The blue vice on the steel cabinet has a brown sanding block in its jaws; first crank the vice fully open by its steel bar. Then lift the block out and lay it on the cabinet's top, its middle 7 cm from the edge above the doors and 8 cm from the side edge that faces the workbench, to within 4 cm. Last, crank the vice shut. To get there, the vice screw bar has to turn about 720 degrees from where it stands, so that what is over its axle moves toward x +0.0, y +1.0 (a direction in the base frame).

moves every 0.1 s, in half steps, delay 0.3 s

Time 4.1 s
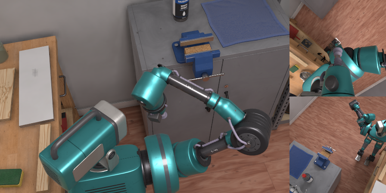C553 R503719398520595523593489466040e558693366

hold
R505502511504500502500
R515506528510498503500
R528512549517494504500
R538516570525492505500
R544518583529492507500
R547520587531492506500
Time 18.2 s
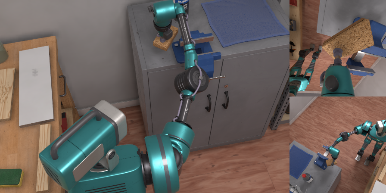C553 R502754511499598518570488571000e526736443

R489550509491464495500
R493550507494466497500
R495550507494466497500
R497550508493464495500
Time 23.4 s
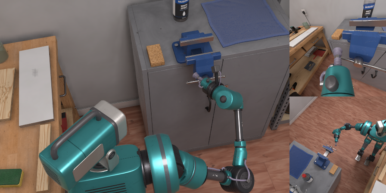C553 R539762471449517584584492553040e565791374

R558522544500534496500
R552528548500530496500
R545536537502518498500
R535542522
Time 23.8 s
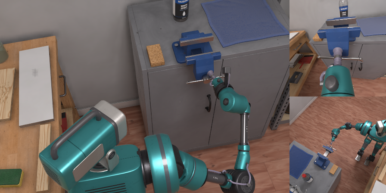C553 R555767480476518596596489526040e565790373

R519528510500502500500
hold
R500502500
hold
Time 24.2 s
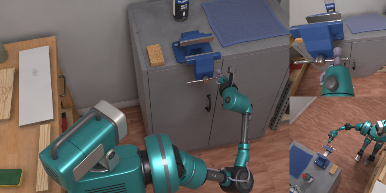C553 R561773484482517597597488521040e564792375

R500506500
R502534500
R498566500
R473584497
R445590492e451550480
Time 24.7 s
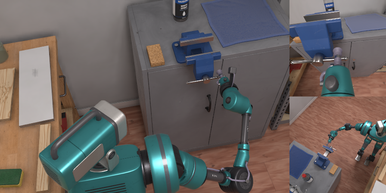C553 R561775484482517597597488520040e563794375

R414560486e463538474
R395524482e475522479
R397478484e481516496
R410440487e480516518
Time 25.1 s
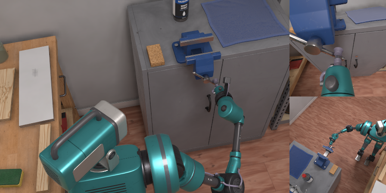C553 R551792482482517597597488520040e555803371

R447410492
R486394500
R529398509
R564414515
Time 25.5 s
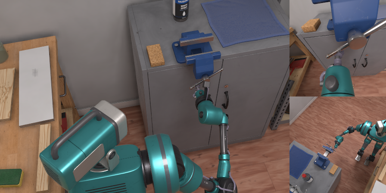C553 R535784480482518597597488520040e551805373

R591452519
R605490522
R597536521e498502500
R576572515e475526497
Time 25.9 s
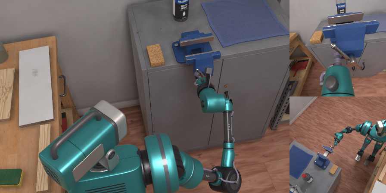C553 R543766482481518597597488521040e559797380

R535598508
R496606502
R453596493
R420572485
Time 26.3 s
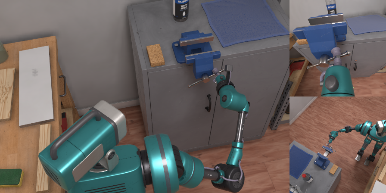C553 R560776485482517597597488521040e556801379

R399528484e463530474
R395484484e469522492
R412442486
R439412491
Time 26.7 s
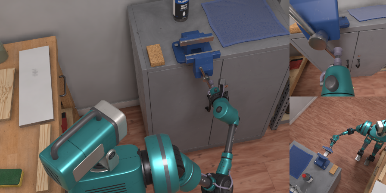C553 R548792483482517597597488520040e546809374

R484396500
R525394507
R564414513
R589444518e542460529
